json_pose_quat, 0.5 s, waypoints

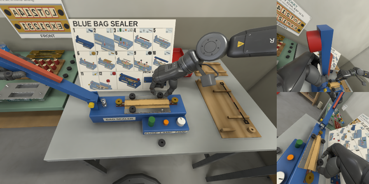R 450 -115 88, 0 0 -100, 24 97 0, 17, tips 15 25 124, 15 70 125, 7 44 69, -10 41 60, -22 40 54. L 432 270 243, -3 -99 -17, -100 3 0, 16, tips 14 -24 124, 15 -66 126, 6 -45 62, -10 -43 55, -22 -41 51. Base. Head -4 40. Camera 166 -4 446, 63 -6 -77, -7 -100 1
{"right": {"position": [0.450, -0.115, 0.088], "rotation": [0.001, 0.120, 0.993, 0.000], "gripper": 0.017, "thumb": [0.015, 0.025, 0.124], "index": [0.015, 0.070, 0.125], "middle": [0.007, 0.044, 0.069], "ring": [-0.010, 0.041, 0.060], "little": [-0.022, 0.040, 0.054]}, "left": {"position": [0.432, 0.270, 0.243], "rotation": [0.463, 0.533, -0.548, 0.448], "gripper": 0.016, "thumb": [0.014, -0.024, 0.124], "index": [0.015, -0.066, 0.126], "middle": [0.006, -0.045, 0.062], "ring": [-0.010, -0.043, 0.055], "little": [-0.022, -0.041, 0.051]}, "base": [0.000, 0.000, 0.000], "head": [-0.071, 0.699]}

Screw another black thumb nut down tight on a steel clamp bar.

{"right": {"position": [0.451, -0.117, 0.087], "rotation": [0.002, -0.374, 0.928, -0.002], "middle": [0.006, 0.044, 0.074], "ring": [-0.010, 0.040, 0.064], "little": [-0.021, 0.039, 0.057]}, "left": {"position": [0.432, 0.269, 0.243], "gripper": 0.001, "thumb": [0.016, -0.039, 0.120], "index": [0.017, -0.051, 0.122], "little": [-0.021, -0.041, 0.051]}}
